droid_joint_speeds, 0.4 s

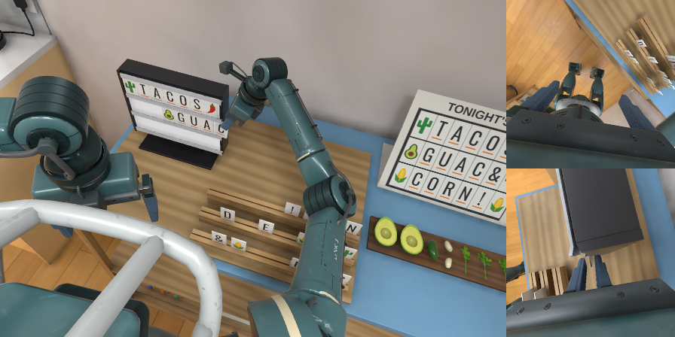R joints 74 34 -45 61 77 -92 -39, 635 -250 195, 24 39 -89, 85 -52 0, 16. L joints 131 15 -83 101 -48 97 -89, 289 -7 380, 0 0 -100, 0 -100 0, 110. Torso joints 419. Base. Camera 15 -125 832, 57 -19 -80, -24 -97 7

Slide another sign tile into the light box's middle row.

[-0.12, 0.14, 0.04, 0.15, 0.04, 0.00, -0.01, 0.85, 0.00, 0.00, 0.00, 0.00, 0.00, 0.00, 0.00, 0.00, 0.000, 0.000, 0.000, 0.000]
